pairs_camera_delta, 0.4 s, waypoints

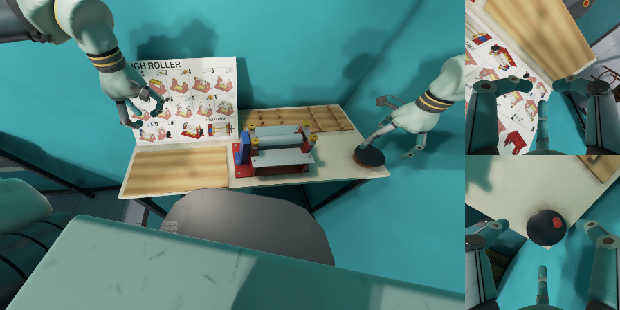R 504 -41 522, 0 57 82, 98 -14 10, 118, tips 0 -67 147, 58 33 147, -59 34 147. L -257 -107 456, 1 56 83, -13 82 -56, 35, tips 0 26 133, 22 -13 132, -22 -13 133. Base. Camera 514, 0 -57 -82

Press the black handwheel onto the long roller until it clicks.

R: position x=+12 y=+10 z=+15 rotation rx=-0.1 ry=+0.1 rz=-0.4 thumb thumb_x=+0 thumb_y=+0 thumb_z=+0 index index_x=+0 index_y=+0 index_z=+0 middle middle_x=+0 middle_y=+0 middle_z=+0 | L: position x=+0 y=+0 z=+0 rotation rx=-0.2 ry=-0.6 rz=+0.0 grip=+1 thumb thumb_x=+0 thumb_y=+0 thumb_z=+0 index index_x=+0 index_y=+0 index_z=+0 middle middle_x=+1 middle_y=+0 middle_z=+0 | base forward=+1 left=+0 turn_left=+0.0
